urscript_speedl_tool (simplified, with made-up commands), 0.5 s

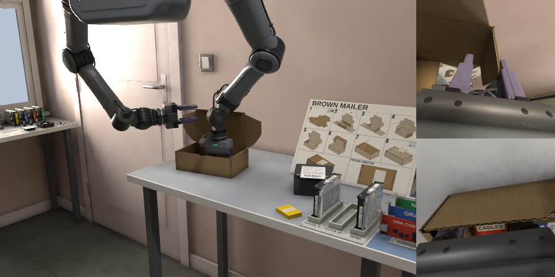R 34 488 1422, 5 100 -2, -87 5 49, 61. L -64 287 1561, 96 -4 28, -2 -100 -4, 40. Base. Camera 1307, -1 25 97, 100 3 0

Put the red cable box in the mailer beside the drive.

right: speedl(in_tool([0.001, -0.008, -0.150, -0.01, 0.01, -0.01]), a=5)
right: rq_move(89)
left: speedl(in_tool([0.006, 0.038, -0.060, 0.28, -0.01, -0.28]), a=5)
left: rq_move(146)
set_base([0.000, 0.000, 0.000])
